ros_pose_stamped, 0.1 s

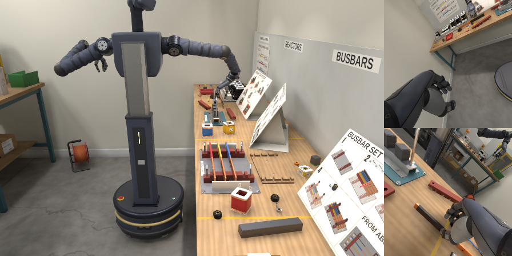R 316 -565 911, -1 0 -100, -18 98 0, 25, tips 15 27 124, 21 67 125, 4 67 125, -13 67 121, -28 69 110. L 369 369 1122, 0 0 -100, -54 84 0, 24, tips 15 -27 124, 21 -66 125, 4 -66 125, -12 -67 121, -28 -69 109. Base. Camera -1795 -369 1464, 93 2 -36, 2 -100 -1
right_pose: {position: {x: 0.3159, y: -0.5649, z: 0.9111}, orientation: {x: 0.088, y: -0.996, z: -0.001, w: 0.002}}
right_gripper: {position: 0.0252}
right_thumb: {thumb_x: 0.0147, thumb_y: 0.0268, thumb_z: 0.1244}
right_index: {index_x: 0.0206, index_y: 0.0670, index_z: 0.1253}
right_middle: {middle_x: 0.0039, middle_y: 0.0670, middle_z: 0.1251}
right_ring: {ring_x: -0.0129, ring_y: 0.0672, ring_z: 0.1214}
right_little: {little_x: -0.0278, little_y: 0.0688, little_z: 0.1096}
left_pose: {position: {x: 0.3695, y: 0.3695, z: 1.1225}, orientation: {x: 0.284, y: -0.959, z: 0.000, w: 0.000}}
left_gripper: {position: 0.0240}
left_thumb: {thumb_x: 0.0153, thumb_y: -0.0274, thumb_z: 0.1241}
left_index: {index_x: 0.0206, index_y: -0.0662, index_z: 0.1253}
left_middle: {middle_x: 0.0040, middle_y: -0.0665, middle_z: 0.1255}
left_ring: {ring_x: -0.0124, ring_y: -0.0670, ring_z: 0.1215}
left_little: {little_x: -0.0278, little_y: -0.0692, little_z: 0.1094}
base: {forward: 0.0000, left: 0.0000, turn_left: 0.000}

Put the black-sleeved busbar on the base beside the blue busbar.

right_pose: {position: {x: 0.3160, y: -0.5649, z: 0.9010}, orientation: {x: 0.088, y: -0.996, z: 0.000, w: 0.002}}
right_gripper: {position: 0.0176}
right_thumb: {thumb_x: 0.0147, thumb_y: 0.0328, thumb_z: 0.1244}
right_index: {index_x: 0.0206, index_y: 0.0620, index_z: 0.1253}
right_middle: {middle_x: 0.0039, middle_y: 0.0620, middle_z: 0.1251}
right_ring: {ring_x: -0.0129, ring_y: 0.0622, ring_z: 0.1214}
right_little: {little_x: -0.0278, little_y: 0.0628, little_z: 0.1096}
left_pose: {position: {x: 0.3696, y: 0.3698, z: 1.1224}, orientation: {x: 0.284, y: -0.959, z: 0.000, w: 0.000}}
left_gripper: {position: 0.0241}
left_thumb: {thumb_x: 0.0154, thumb_y: -0.0275, thumb_z: 0.1242}
left_index: {index_x: 0.0206, index_y: -0.0660, index_z: 0.1253}
left_ring: {ring_x: -0.0121, ring_y: -0.0678, ring_z: 0.1221}
left_little: {little_x: -0.0278, little_y: -0.0694, little_z: 0.1094}
